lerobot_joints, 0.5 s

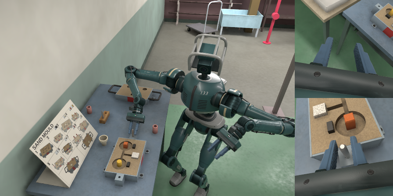R joints 101 67 -112 126 -137 38 58, 505 -191 91, 72 36 -59, 45 -89 0, 26. L joints 138 90 -117 126 -93 54 18, 464 314 236, 76 -32 -57, -39 -92 0, 42. Torso joints 332. Base. Camera 1255 572 1067, -63 -54 -56, -65 76 1
{"right_j1.pos": 101.2, "right_j2.pos": 67.0, "right_j3.pos": -111.7, "right_j4.pos": 126.5, "right_j5.pos": -137.4, "right_j6.pos": 38.0, "right_j7.pos": 58.0, "right_grip.pos": 24, "left_j1.pos": 138.4, "left_j2.pos": 90.0, "left_j3.pos": -117.5, "left_j4.pos": 125.8, "left_j5.pos": -92.6, "left_j6.pos": 53.7, "left_j7.pos": 17.9, "left_grip.pos": 38, "t1.pos": 332.3, "forward.pos": 0.0, "left.pos": 0.0, "turn_left.pos": 0.0}

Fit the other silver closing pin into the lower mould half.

{"right_j1.pos": 107.8, "right_j2.pos": 69.7, "right_j3.pos": -112.6, "right_j4.pos": 127.9, "right_j5.pos": -129.7, "right_j6.pos": 40.0, "right_j7.pos": 53.4, "right_grip.pos": 31, "left_j1.pos": 138.2, "left_j2.pos": 90.0, "left_j3.pos": -117.6, "left_j4.pos": 126.0, "left_j5.pos": -92.9, "left_j6.pos": 53.5, "left_j7.pos": 18.0, "left_grip.pos": 38, "t1.pos": 333.9, "forward.pos": -0.1, "left.pos": 0.0, "turn_left.pos": 0.0}
